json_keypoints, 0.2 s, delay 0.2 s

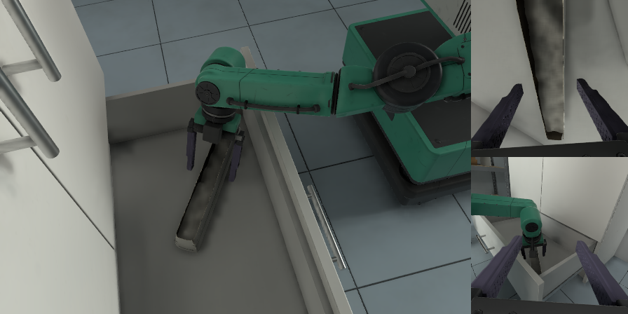R 450 -186 317, 67 73 -17, 74 -68 1, 80. L 605 59 46, 25 23 -94, -87 49 -11, 80. Camera 620 525 741, -8 -57 -82, -97 23 -6
{"right": {"points": [369.5, -273.2, 337.4, 412.8, -152.4, 317.2, 486.5, -220.0, 317.8]}, "left": {"points": [575.1, 31.9, 158.7, 561.5, 83.6, 40.2, 648.2, 35.0, 51.3]}}

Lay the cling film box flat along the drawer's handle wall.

{"right": {"points": [369.5, -273.2, 337.4, 412.8, -152.3, 317.2, 486.4, -219.9, 317.9]}, "left": {"points": [580.7, 36.9, 140.7, 567.6, 88.5, 22.2, 654.1, 39.7, 33.5]}}
